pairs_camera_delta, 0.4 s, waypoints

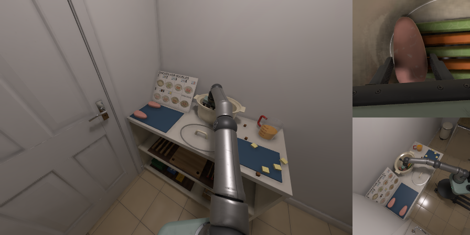R 258 -61 982, -7 58 81, 83 48 -27, 68. Base. Head -5 38. Camera 614, 0 -79 -62

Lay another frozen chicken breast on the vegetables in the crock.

position x=+0 y=-23 z=-18 rotation rx=+1.0 ry=+0.2 rz=-0.2 | base forward=+0 left=+0 turn_left=+0.0 | head pan=+0.1 tilt=-0.2
